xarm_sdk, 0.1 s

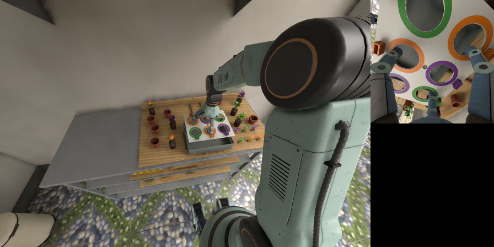R 451 7 123, 1 1 -100, 100 0 1, 139, tips 0 -74 148, 69 39 147, -69 39 147. Base. Camera 47 198 668, 60 -10 -79, -16 -99 0
arm.set_servo_cartesian([451.3, 7.1, 122.7, 179.5, -0.5, 90.0])
arm.set_gripper_position(832)
arm.move_thumb(0.0, -73.6, 148.0)
arm.move_index(68.9, 39.2, 146.9)
arm.move_middle(-69.3, 39.4, 147.2)
base.move(0.0, 0.0, 0.0)

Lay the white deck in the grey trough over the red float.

arm.set_servo_cartesian([437.1, 7.4, 109.7, 180.0, -0.5, 90.0])
arm.set_gripper_position(850)
arm.move_thumb(0.0, -92.5, 140.1)
arm.move_index(73.8, 51.9, 142.0)
arm.move_middle(-72.3, 51.4, 142.2)
base.move(-0.1, -0.1, 0.0)
